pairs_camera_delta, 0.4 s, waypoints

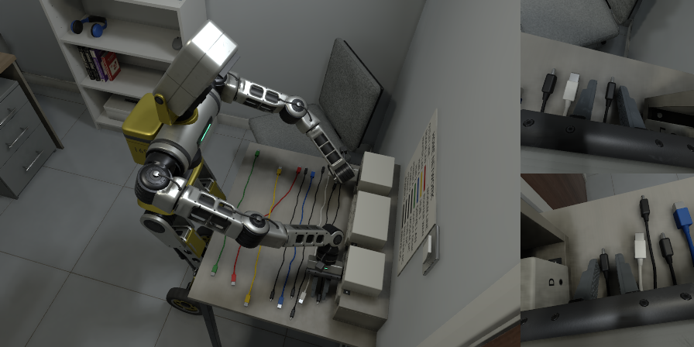R 191 397 1299, -16 96 22, -97 -19 13, 25. L 335 -6 1613, 17 -2 99, 96 22 -16, 31. Base. Camera 1285, 1 -61 -79

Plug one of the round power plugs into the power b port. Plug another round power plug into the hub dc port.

R: position x=+0 y=+1 z=+1 rotation rx=+0.0 ry=+0.0 rz=-0.1 grip=-25 | L: position x=-1 y=+1 z=+2 rotation rx=+0.0 ry=+0.1 rz=+0.0 grip=-31 | base forward=+0 left=+0 turn_left=+0.0
